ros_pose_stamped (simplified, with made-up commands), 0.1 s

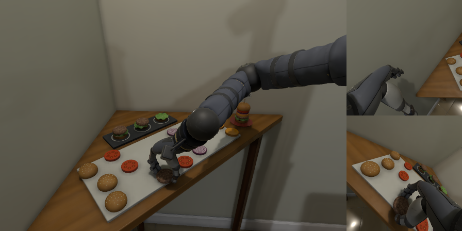R 493 -108 27, 0 0 -100, 97 -24 0, 49, tips 15 12 124, 24 75 125, 6 76 125, -10 40 64, -21 39 57. L 586 229 325, 0 0 -100, -100 0 0, 96, tips 15 12 123, 21 -106 124, 4 -106 125, -13 -107 122, -28 -104 102. Camera 292 272 443, 36 -80 -47, -91 -40 -1
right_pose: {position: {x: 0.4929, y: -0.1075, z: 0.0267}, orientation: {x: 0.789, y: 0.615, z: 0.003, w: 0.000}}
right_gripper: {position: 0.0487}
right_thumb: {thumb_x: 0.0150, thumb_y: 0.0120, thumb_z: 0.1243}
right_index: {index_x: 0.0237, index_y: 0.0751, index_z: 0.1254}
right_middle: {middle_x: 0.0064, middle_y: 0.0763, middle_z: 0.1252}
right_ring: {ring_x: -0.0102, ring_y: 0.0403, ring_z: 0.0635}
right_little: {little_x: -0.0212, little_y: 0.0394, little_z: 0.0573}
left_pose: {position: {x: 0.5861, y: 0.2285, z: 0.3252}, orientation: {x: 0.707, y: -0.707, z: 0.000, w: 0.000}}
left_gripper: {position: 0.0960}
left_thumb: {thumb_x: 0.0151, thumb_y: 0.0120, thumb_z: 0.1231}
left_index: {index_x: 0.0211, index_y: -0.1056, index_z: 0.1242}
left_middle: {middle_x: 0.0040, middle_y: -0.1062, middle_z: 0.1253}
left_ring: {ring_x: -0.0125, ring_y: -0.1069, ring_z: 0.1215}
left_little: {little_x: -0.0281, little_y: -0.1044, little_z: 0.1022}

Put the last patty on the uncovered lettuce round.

right_pose: {position: {x: 0.4930, y: -0.1076, z: 0.0265}, orientation: {x: 0.789, y: 0.615, z: 0.003, w: 0.000}}
right_gripper: {position: 0.0330}
right_thumb: {thumb_x: 0.0150, thumb_y: 0.0160, thumb_z: 0.1243}
right_index: {index_x: 0.0237, index_y: 0.0726, index_z: 0.1247}
right_middle: {middle_x: 0.0063, middle_y: 0.0732, middle_z: 0.1244}
right_ring: {ring_x: -0.0103, ring_y: 0.0413, ring_z: 0.0623}
right_little: {little_x: -0.0206, little_y: 0.0394, little_z: 0.0562}
left_pose: {position: {x: 0.5862, y: 0.2285, z: 0.3252}, orientation: {x: 0.707, y: -0.707, z: 0.000, w: 0.000}}
